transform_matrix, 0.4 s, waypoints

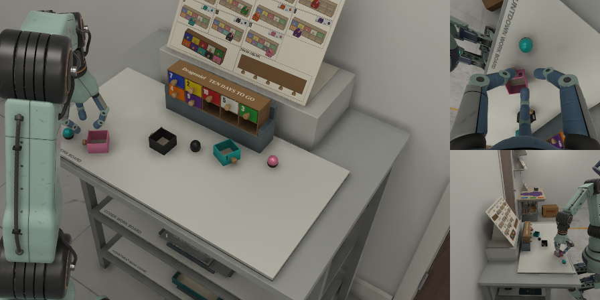R 310 259 870, 2 -1 -100, 100 4 2, 37, tips 0 -26 146, 22 13 146, -23 13 147. Base. Camera -250 -589 1732, 57 43 -70, 63 -78 3
matrix: -0.040 0.999 0.015 0.310 0.999 0.040 -0.008 0.259 -0.008 0.015 -1.000 0.870; gripper: 0.037; thumb: 0.000 -0.026 0.146; index: 0.022 0.013 0.146; middle: -0.023 0.013 0.147
base: 0.000 0.000 0.000

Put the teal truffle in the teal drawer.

matrix: -0.065 0.998 0.006 0.284 0.998 0.064 0.008 0.302 0.008 0.006 -1.000 0.858; gripper: 0.038; thumb: 0.000 -0.027 0.146; index: 0.023 0.013 0.146; middle: -0.023 0.014 0.146
